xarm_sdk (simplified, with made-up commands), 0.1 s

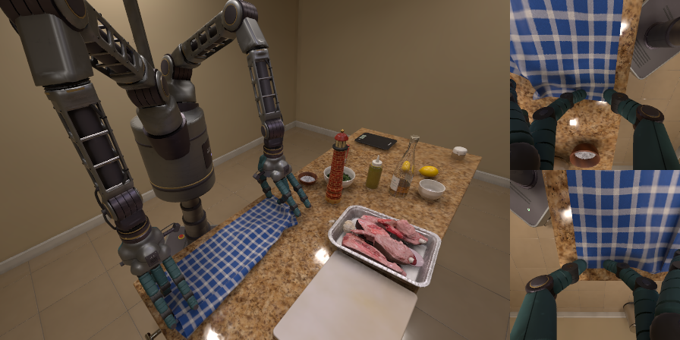R 90 -663 939, 0 0 -100, 71 -70 0, 36, tips 0 -34 231, 37 165 206, 0 31 234, -37 164 207. L 503 -233 939, 0 1 -100, -71 70 1, 38, tips 0 34 232, 37 -164 206, 0 -32 234, -37 -164 207. Camera 466 -1155 1679, -4 84 -53, 100 1 -6
right.set_servo_cartesian([90.0, -663.4, 938.8, -180.0, 0.2, 45.4])
right.set_gripper_position(154)
right.move_thumb(0.0, -33.7, 231.2)
right.move_index(36.8, 164.6, 206.3)
right.move_middle(0.0, 31.1, 234.1)
right.move_ring(-36.8, 163.9, 206.9)
left.set_servo_cartesian([503.3, -233.0, 939.1, 179.6, 0.3, -134.4])
left.set_gripper_position(158)
left.move_thumb(0.0, 33.9, 231.7)
left.move_index(36.8, -164.1, 206.4)
left.move_middle(0.0, -32.0, 234.5)
left.move_ring(-36.8, -164.0, 206.7)

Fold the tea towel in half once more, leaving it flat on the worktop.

right.set_servo_cartesian([90.1, -663.5, 933.9, -180.2, 0.1, 45.4])
right.set_gripper_position(128)
right.move_thumb(0.0, -30.7, 232.1)
right.move_index(36.9, 164.6, 206.4)
right.move_middle(0.0, 27.0, 235.0)
right.move_ring(-36.9, 164.2, 206.6)
left.set_servo_cartesian([503.2, -232.9, 936.2, 180.0, 0.4, -134.4])
left.set_gripper_position(125)
left.move_thumb(0.0, 29.9, 231.7)
left.move_index(36.9, -164.1, 206.3)
left.move_middle(0.0, -27.0, 234.5)
left.move_ring(-36.9, -163.9, 206.8)
